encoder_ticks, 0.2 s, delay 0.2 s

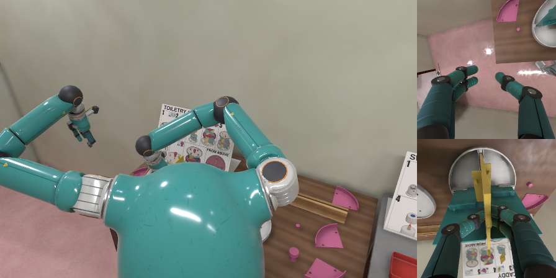R joints 116 9 -94 92 84 -81 48, 389 119 930, 36 -15 -92, 50 86 6, 0, tips 0 -8 144, 12 8 146, -12 8 146. L joints 52 93 -17 116 -92 97 -94, 429 407 1099, 33 12 -94, -62 -72 -31, 30, tips 0 24 146, 12 -23 147, -12 -23 147. Torso joints 477. Base. Camera -600 -54 1753, 84 -1 -55, -3 -100 -3
3365,2153,983,3090,2998,1126,2598,0,0,-8,144,12,8,146,-12,8,146,2637,3105,1850,3365,1000,3149,974,30,0,24,146,12,-23,147,-12,-23,147,477,0,0,2048

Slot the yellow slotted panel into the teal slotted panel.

3364,2152,982,3090,2997,1126,2599,6,0,-12,145,12,13,146,-12,13,147,2637,3106,1851,3365,1000,3149,974,30,0,24,146,12,-23,147,-12,-23,147,477,0,0,2048
